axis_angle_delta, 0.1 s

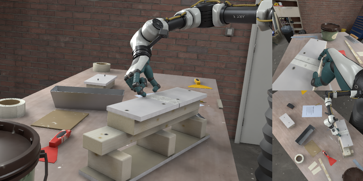R 397 -362 173, -17 54 -82, 95 31 1, 31, tips 16 15 107, 17 78 114, 6 45 63, -10 43 56, -22 42 51. Camera 957 383 416, -54 -80 -24, -83 55 6

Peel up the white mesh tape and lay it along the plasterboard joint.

position: -0.1 0.0 -0.1; rotation: 0.32 0.94 -0.06 0.5; gripper: 3.4; thumb: -0.1 0.0 0.0; index: -0.2 0.7 0.2; middle: 0.0 0.0 0.0; ring: 0.0 0.0 0.0; little: 0.1 0.0 0.0
